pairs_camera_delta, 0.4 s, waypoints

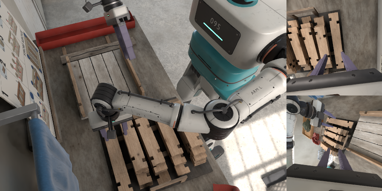R -50 -145 831, 30 89 35, -39 -22 90, 34. L -101 141 838, 1 53 85, -94 28 -17, 59. Base. Camera 1709, 1 -54 -84

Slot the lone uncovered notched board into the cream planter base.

R: position x=-2 y=+1 z=-3 rotation rx=-4.8 ry=+7.3 rz=+6.9 | L: position x=-22 y=+22 z=+23 rotation rx=-1.1 ry=-0.9 rz=+0.6 | base forward=+0 left=+0 turn_left=+0.0
